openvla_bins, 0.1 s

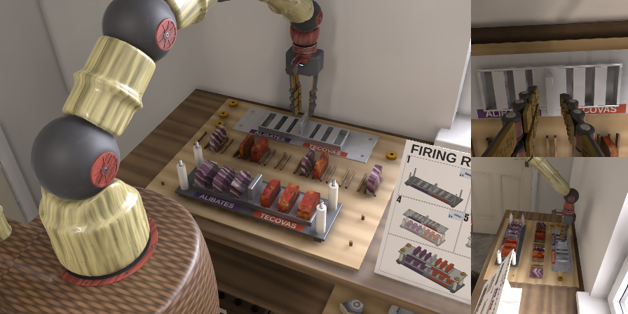R 194 -141 1496, 7 77 63, 88 25 -40, 29. Base. Camera 956, -8 -77 -63

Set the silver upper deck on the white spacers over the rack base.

129 136 134 128 128 128 57 128 128 128
